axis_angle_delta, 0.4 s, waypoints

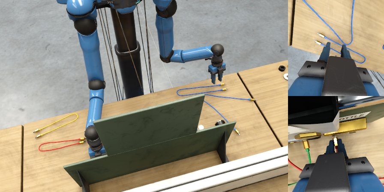R 622 -314 67, 43 0 -90, 1 -100 0, 15. L 296 491 133, 26 4 -96, 18 -98 0, 37. Base. Camera 1206 -140 1473, -57 10 -82, 24 97 -6

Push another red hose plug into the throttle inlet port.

right position: 1.8 0.0 0.3; rotation: 0.00 -1.00 0.01 1.5; gripper: 0.0
left position: 0.1 0.0 0.0; rotation: -0.12 0.99 0.00 0.1
base: 0.0 0.0 0.0
